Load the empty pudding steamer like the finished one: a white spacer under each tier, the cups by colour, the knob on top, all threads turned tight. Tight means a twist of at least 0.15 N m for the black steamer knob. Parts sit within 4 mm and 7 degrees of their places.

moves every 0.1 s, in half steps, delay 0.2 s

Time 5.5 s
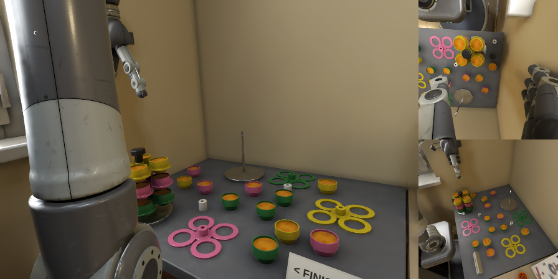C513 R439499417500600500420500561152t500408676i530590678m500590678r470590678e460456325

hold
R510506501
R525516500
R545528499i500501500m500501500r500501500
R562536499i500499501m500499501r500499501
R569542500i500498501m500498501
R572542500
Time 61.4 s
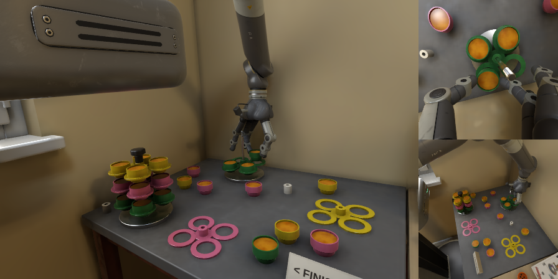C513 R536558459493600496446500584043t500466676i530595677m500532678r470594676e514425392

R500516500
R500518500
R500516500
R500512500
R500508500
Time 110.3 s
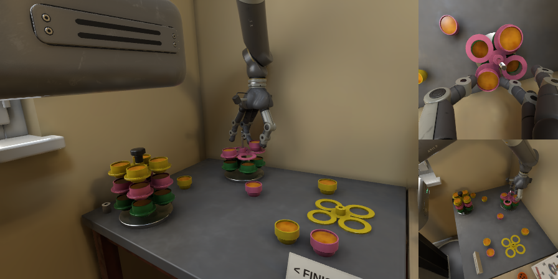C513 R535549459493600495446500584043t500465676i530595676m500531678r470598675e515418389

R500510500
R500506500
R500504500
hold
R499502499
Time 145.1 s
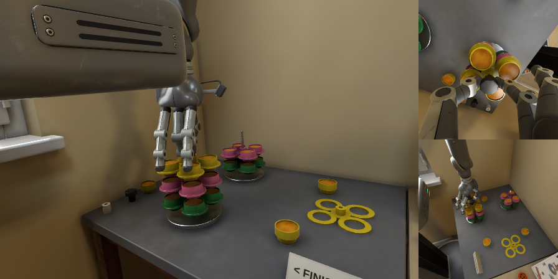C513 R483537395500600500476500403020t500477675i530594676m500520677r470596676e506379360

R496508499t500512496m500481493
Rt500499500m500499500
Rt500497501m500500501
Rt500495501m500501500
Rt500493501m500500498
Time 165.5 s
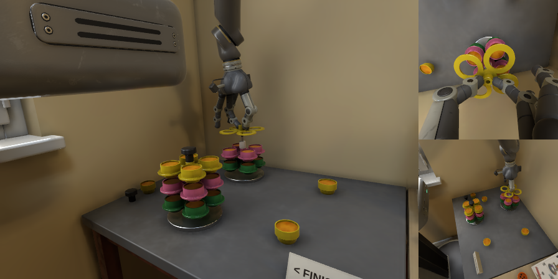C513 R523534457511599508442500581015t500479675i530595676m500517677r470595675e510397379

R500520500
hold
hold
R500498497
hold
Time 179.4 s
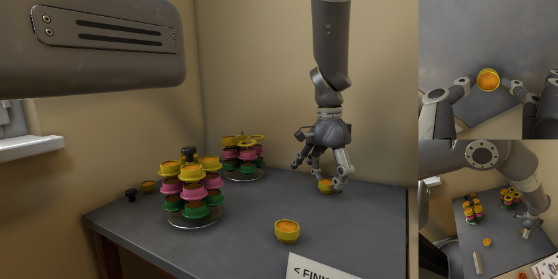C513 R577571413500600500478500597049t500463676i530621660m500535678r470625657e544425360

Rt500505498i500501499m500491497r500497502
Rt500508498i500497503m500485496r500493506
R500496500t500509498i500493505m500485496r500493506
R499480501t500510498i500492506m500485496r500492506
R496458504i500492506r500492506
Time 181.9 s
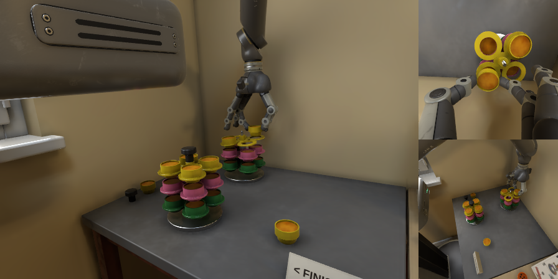C513 R535536459500600500421500561043t500465676i530595676m500531678r470595676e522411379

R500504500
R500508500
R500514500
R500516500
R499516499
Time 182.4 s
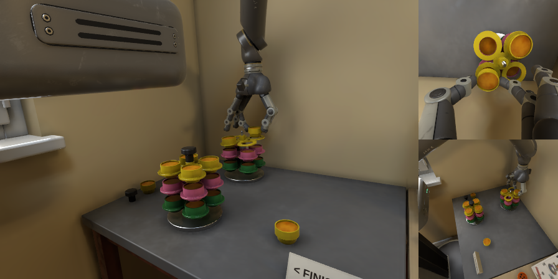C513 R535537459500600500421500561043t500465676i530595676m500531678r470595676e523411379

R499516499
R500512500
R500508500
R500506500
R500504500
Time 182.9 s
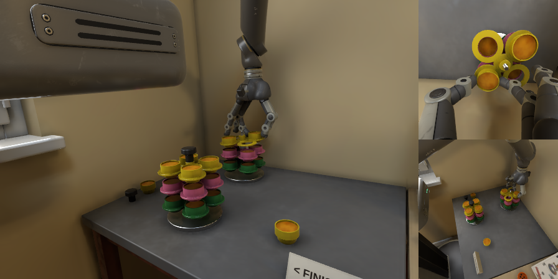C513 R535541459500600500421500561043t500465676i530595676m500531678r470595676e523414380

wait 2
R501500499t500508498m500489497
Rt500503499m500496499
Rt500499500m500501500
Rt500498500m500502500
Rt500496500m500503500
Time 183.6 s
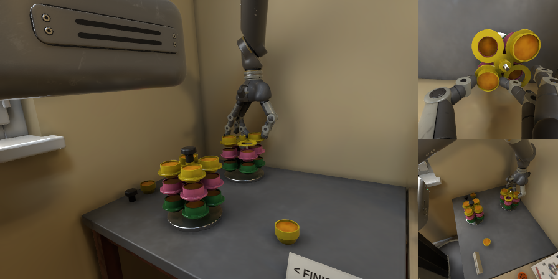C513 R535542459500600500421500561044t500465676i530595676m500532678r470595676e523414380

Rt500495500m500504500
Rt500495500i500514492m500505500r500514493
Rt500497500i500517491r500520489
Ri500519489r500522486
Ri500515490r500515489
R499498499i500511490r500511491
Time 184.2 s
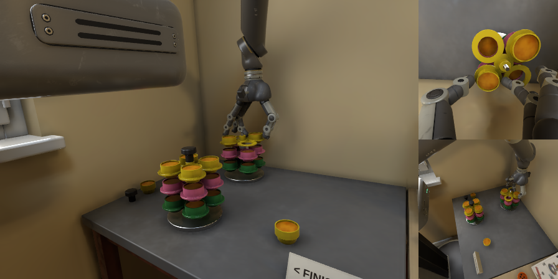C513 R535542459500600500421500561055t500460676i530606671m500538678r470606671e523414380

R500482497i500508493
R500462494i500508493r500504497
R500446477i500506495r500502498
R499444455499500501500i500505496r500501499
R499460426
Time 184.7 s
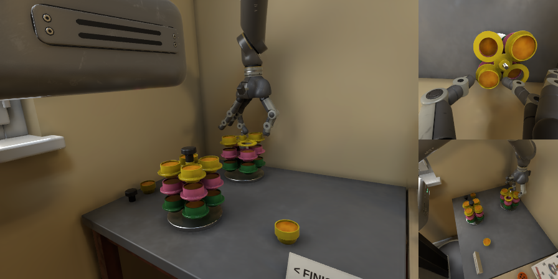C513 R535538459500600500421500561056t500459676i530620661m500539678r470624658e523411379

R499480407496500501500
R499492398
R497498397
R499500395497500503500e509462439
R499500395
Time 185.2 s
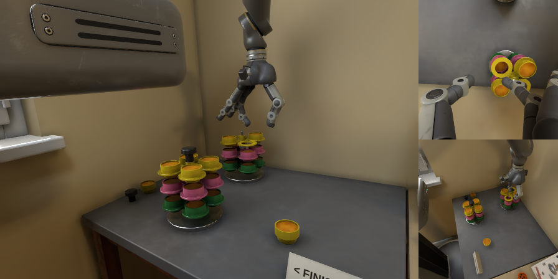C513 R535529438499600499421500561056t500459676i530623658m500539678r470624657e523395365

R499500395497500503500
R497502397496500501500
R497506397496500501500
R499510398496500501500
R500518397497500503500
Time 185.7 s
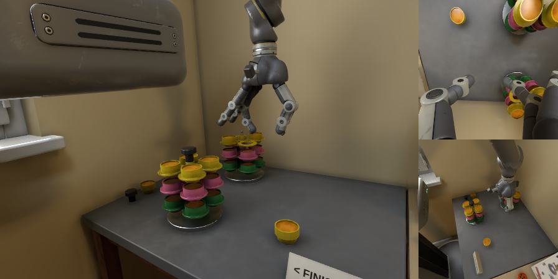C513 R534529409498600497421500561056t500459676i530623658m500539678r470624657e523384348

R499526401497500503500
R499540407496500501500
R499552412496500501500
R497564422
R498574431499500501500
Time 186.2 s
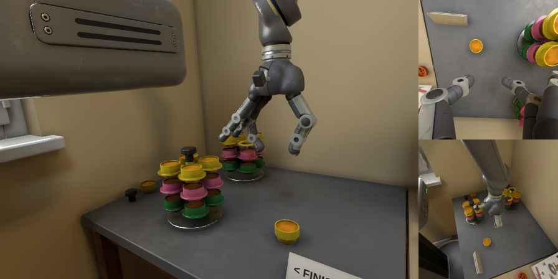C513 R534535381496600495421500561056t500459676i530623658m500539678r470624657e523380338

R499582446497500500500
R499582463497500500500
R501570482
R500552492
R500526497
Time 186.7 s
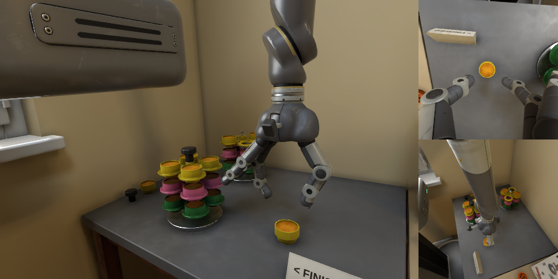C513 R533556364495600493420500561056t500459676i530623658m500539678r470624657e532392345

R500506500
hold
hold
hold
hold
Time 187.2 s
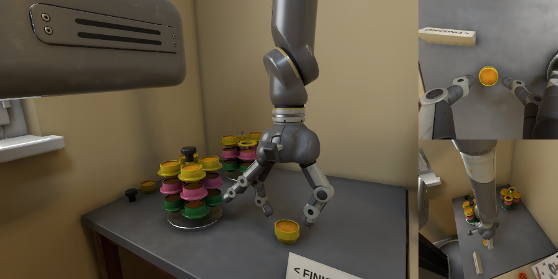C513 R533563363495600493420500560056t500459676i530623658m500539678r470624657e533397352

R501510501
R501522501
R500528503
R500524503
R500518500
R500512500
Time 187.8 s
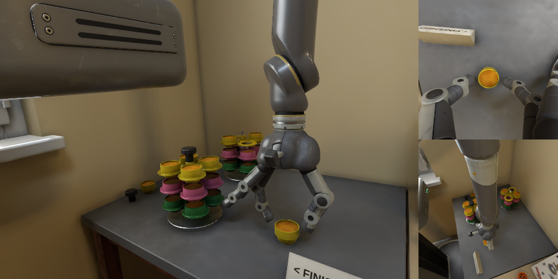C513 R533568363495600493420500560056t500459676i530623658m500539678r470624657e534401355

R500508500
hold
hold
hold
Rt500505500m500495500
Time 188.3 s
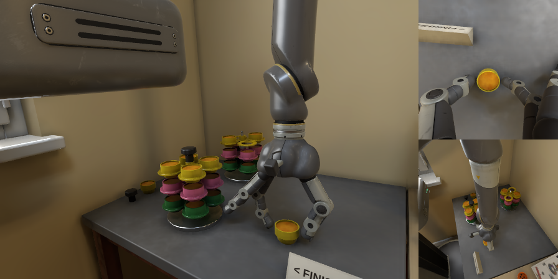C513 R533571363495600493420500560056t500459676i530623658m500539678r470624657e534404358

hold
Rm500495500
Rt500505500m500495500
Rt500505500m500495500
Rt500501500m500498500
Rt500504499i500499500m500493498r500497503
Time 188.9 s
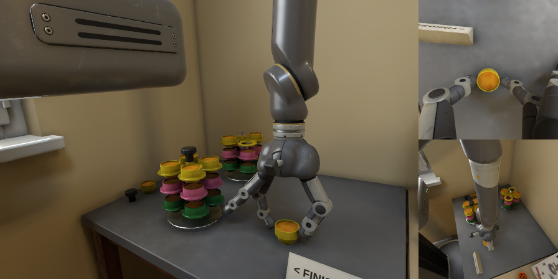C513 R533571363495600493420500560045t500465676i530623658m500533678r470624657e534403359

Rt500507498i500495504m500487496r500493506
R501490501t500509498i500492507m500485496r500493506
R504470504t500510497i500493505m500485496r500492506
R514456520499496501500i500494504r500492506
R532452542500492503500i500495503r500492506
R540448562501488501500t500510498i500492505r500492505
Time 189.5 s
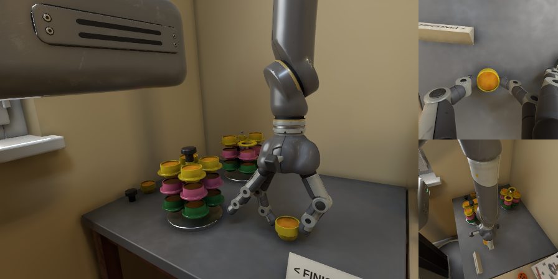C513 R534568364495600493420500560043t500465676i530614666m500531678r470617663e534401355

R535440576500484500500i500492505r500492505
R518432579500482500500i500493504r500492505
R504422573500482500500i500495503r500492505
R494420569500482500500i500496502r500493504
R485422572501480501500
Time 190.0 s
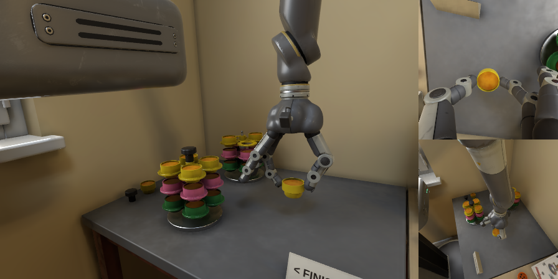C513 R542552381496600492413500550043t500466676i530603673m500532678r470605671e535394343

R481430579501480501500
R479440585500480500500i500498501r500498501e485494519
R477454595500480500500e491506533
R476470599500478500500
R475484604500478500500
